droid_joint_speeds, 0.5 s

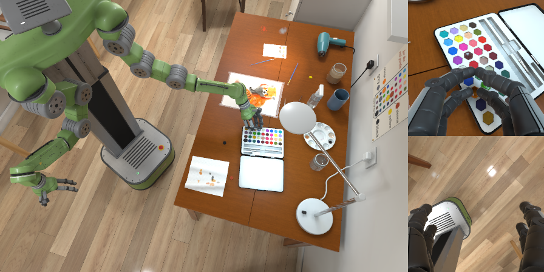R joints 72 -48 75 94 117 157 157, 190 -457 139, 10 -4 -99, -42 -91 -1, 126, tips 18 -74 147, 18 74 147, -18 74 147, -18 -74 147. L joints 30 22 31 33 46 -63 71, 704 438 45, 67 -7 -74, 3 -99 12, 0, tips 18 5 146, 18 -8 146, -18 -12 147, -18 9 146. Torso joints 677. Base. Camera 911 -217 1352, -28 30 -91, 78 63 -3

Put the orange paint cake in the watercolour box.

[0.00, 0.00, 0.00, 0.00, 0.00, 0.00, 0.00, 0.00, 0.000, 0.000, 0.000, 0.000, 0.000, 0.000, 0.000, 0.000, 0.000, 0.000, 0.000, 0.000, -0.03, -0.06, 0.03, 0.05, -0.10, 0.04, 0.02, 1.00, 0.000, 0.000, 0.000, 0.000, 0.000, 0.000, 0.000, 0.000, 0.000, 0.000, 0.000, 0.000, 0.000, 0.000, 0.000, 0.000]
